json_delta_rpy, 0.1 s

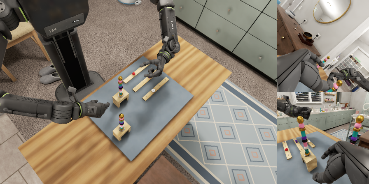R 512 -54 136, -43 50 -76, 75 66 1, 25, tips 13 13 105, 13 65 105, 5 37 62, -8 34 55, -18 33 50. L 534 158 239, -30 -95 0, -95 30 0, 25, tips 13 -13 104, 13 -65 105, 5 -36 62, -8 -34 55, -18 -33 50. Base. Camera 873 -192 892, -36 35 -87, 61 79 7

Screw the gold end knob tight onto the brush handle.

{"done": true}
